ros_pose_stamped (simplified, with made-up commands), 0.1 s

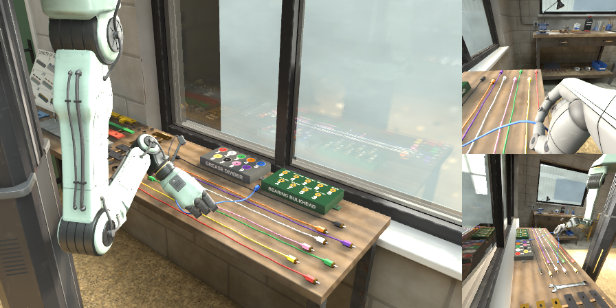R 340 127 69, 55 17 -82, 29 -96 0, 0, tips 22 46 129, 26 62 131, 8 54 76, -14 52 67. Base. Camera 182 -883 742, 19 88 -44, 98 -21 0
pose: {position: {x: 0.3403, y: 0.1270, z: 0.0691}, orientation: {x: -0.944, y: -0.140, z: -0.296, w: 0.045}}
gripper: {position: 0.0000}
thumb: {thumb_x: 0.0224, thumb_y: 0.0457, thumb_z: 0.1287}
index: {index_x: 0.0265, index_y: 0.0617, index_z: 0.1305}
middle: {middle_x: 0.0082, middle_y: 0.0542, middle_z: 0.0758}
ring: {ring_x: -0.0137, ring_y: 0.0521, ring_z: 0.0675}
base: {forward: 0.0000, left: 0.0000, turn_left: 0.000}

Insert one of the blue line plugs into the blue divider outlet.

pose: {position: {x: 0.3398, y: 0.1256, z: 0.0680}, orientation: {x: -0.944, y: -0.136, z: -0.296, w: 0.043}}
gripper: {position: 0.0002}
thumb: {thumb_x: 0.0235, thumb_y: 0.0550, thumb_z: 0.1239}
index: {index_x: 0.0272, index_y: 0.0528, index_z: 0.1249}
middle: {middle_x: 0.0083, middle_y: 0.0534, middle_z: 0.0764}
ring: {ring_x: -0.0137, ring_y: 0.0520, ring_z: 0.0678}
base: {forward: 0.0001, left: 0.0000, turn_left: 0.000}
